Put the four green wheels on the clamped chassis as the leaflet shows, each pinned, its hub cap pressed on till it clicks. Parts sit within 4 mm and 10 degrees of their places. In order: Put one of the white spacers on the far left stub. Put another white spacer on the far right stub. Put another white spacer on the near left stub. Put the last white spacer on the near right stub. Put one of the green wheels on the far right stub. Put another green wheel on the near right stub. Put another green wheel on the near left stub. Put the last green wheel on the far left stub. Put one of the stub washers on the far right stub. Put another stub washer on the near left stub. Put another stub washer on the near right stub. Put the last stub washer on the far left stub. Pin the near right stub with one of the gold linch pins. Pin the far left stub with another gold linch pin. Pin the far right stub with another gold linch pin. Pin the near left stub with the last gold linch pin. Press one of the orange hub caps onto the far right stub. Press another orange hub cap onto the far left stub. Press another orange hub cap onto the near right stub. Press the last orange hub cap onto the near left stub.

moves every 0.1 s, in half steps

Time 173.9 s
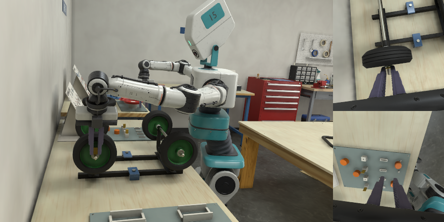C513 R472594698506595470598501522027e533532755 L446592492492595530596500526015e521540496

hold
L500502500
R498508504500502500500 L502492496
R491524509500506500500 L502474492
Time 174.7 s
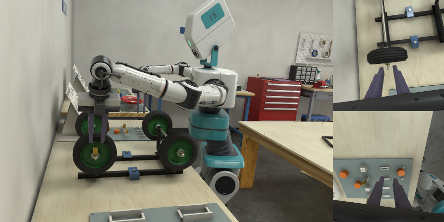C513 R468605702503595469600500509027e534535756 L448579490490596527595501530027e522536496

R490528511 L506448552493494501500
L502466579496500500500
L500482598500508500500
R500500500 L500498606505516498500
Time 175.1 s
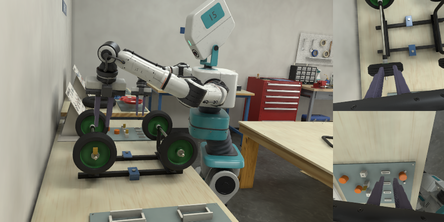C513 R467609704502595469600500507027e533536756 L448570506489597523595504530027e525534494

L502512607506520496500
L502522607506520496500e488500507
L503530604507516499500e488502506
L506534603507512499500
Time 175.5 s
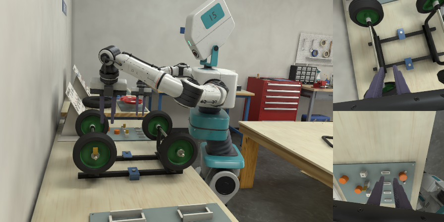C513 R467609704502595469600500507027e533536756 L449574526494596527598501518027e522535496

L507538597505510498500
L507538586
L506532570503504499500
L505522549
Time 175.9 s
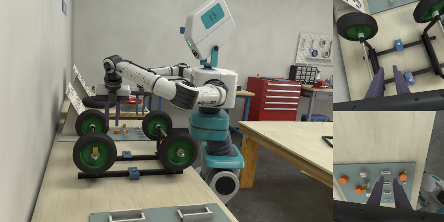C513 R467609704502595469600500507027e533536756 L451582548497595530599500512027e519538497

L504514529
hold
hold
hold
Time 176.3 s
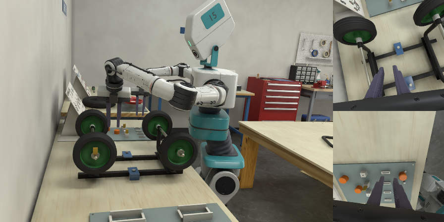C513 R467609704502595469600500507027e533536756 L451584552497595530599500512027e518538498

hold
B500500501
B502500511
B507500528
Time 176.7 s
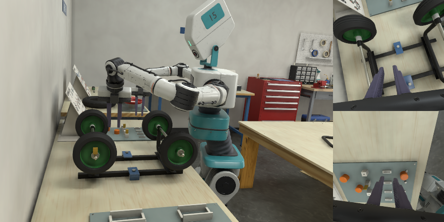C513 R465609701502595469600501510027e532537755 L452584549496595530599500514027e520538497

R499500497 L499500497 B512500545
R497500496 B514501553
L501500498 B514501551
L503500499 B511500541
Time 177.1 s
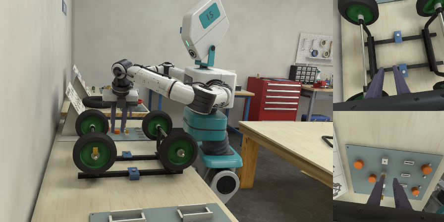C513 R448609683507595470597500525027e507536747 L459584530491595530596500529027e533538490

B506500523
hold
R502500504 L499498504
hold
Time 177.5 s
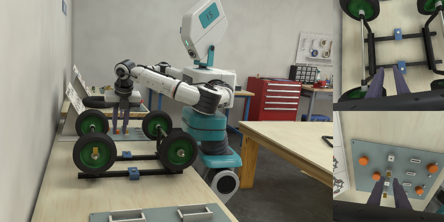C513 R446609681508595470596500527027e500536745 L460584528491595529595500531027e537538489

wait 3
L500500500
hold
hold
R500518497
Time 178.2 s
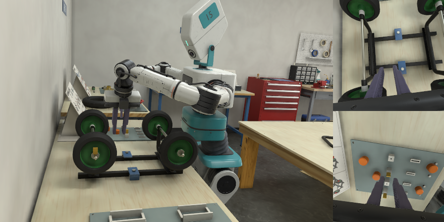C513 R446609680508595470596500527027e501537745 L460584528491595529595500531027e537538489

R500538497
R500550497
R500550497
R500538500
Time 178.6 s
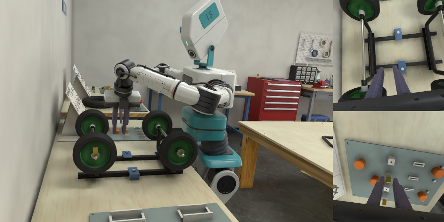C513 R446619680508595470596500527027e499539744 L460584528491595529595500531027e537538489

R500522500
R500510500
hold
hold
R500500500500500500473
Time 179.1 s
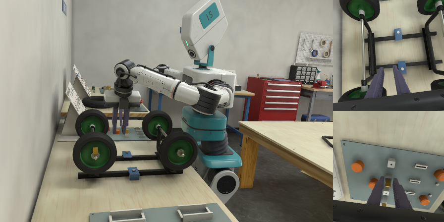C513 R446622680508595470596500527027e499540744 L460584528491595529595500531027e537538489

hold
hold
hold
R500498500
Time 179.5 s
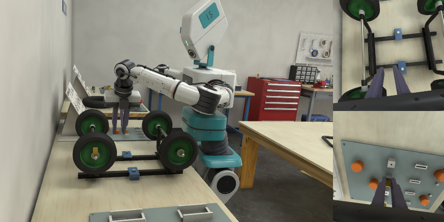C513 R446622680508595470596500527015e499540744 L460584528491595529595500531027e537538489

R500486500
R500472500
R498466496
R496466489
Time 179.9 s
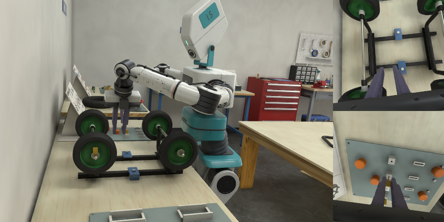C513 R446616679508595470596500527015e499539744 L460584528491595529595500531027e537538489

R489466469e480478483
R483468447e463478469
R474464428e451482458
R470462414e444474445
